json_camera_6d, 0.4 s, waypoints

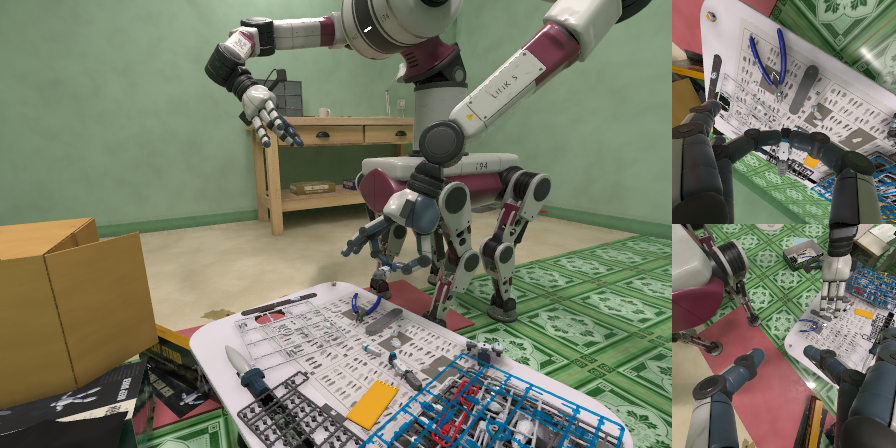R -100 -195 756, 68 74 1, -21 21 -96, 44, tips 0 -32 145, 23 102 129, 0 30 147, -23 100 132. L 95 80 594, -36 91 20, 82 42 -40, 6, tips 0 14 129, 23 -77 145, 0 -10 130, -23 -78 145. Camera 608, -3 -97 -24
{"right": {"position": [-0.100, -0.195, 0.756], "rotation": [0.707, -0.643, -0.296, -0.210, 0.208, -0.955], "gripper": 0.044, "thumb": [0.000, -0.032, 0.145], "index": [0.023, 0.102, 0.129], "middle": [0.000, 0.030, 0.147], "ring": [-0.023, 0.100, 0.132]}, "left": {"position": [0.095, 0.080, 0.594], "rotation": [0.447, -0.022, 0.894, 0.817, 0.416, -0.399], "gripper": 0.006, "thumb": [0.000, 0.014, 0.129], "index": [0.023, -0.077, 0.145], "middle": [0.000, -0.010, 0.130], "ring": [-0.023, -0.078, 0.145]}}

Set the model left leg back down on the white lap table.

{"right": {"position": [-0.101, -0.196, 0.756], "rotation": [0.707, -0.643, -0.295, -0.210, 0.208, -0.955], "gripper": 0.045, "thumb": [0.000, -0.032, 0.145], "index": [0.023, 0.102, 0.130], "middle": [0.000, 0.031, 0.147], "ring": [-0.023, 0.103, 0.128]}, "left": {"position": [0.111, 0.132, 0.546], "rotation": [0.053, -0.179, 0.982, 0.970, 0.241, -0.008], "gripper": 0.000, "thumb": [0.000, 0.008, 0.125], "index": [0.023, -0.078, 0.145], "middle": [0.000, 0.000, 0.125], "ring": [-0.023, -0.077, 0.145]}}
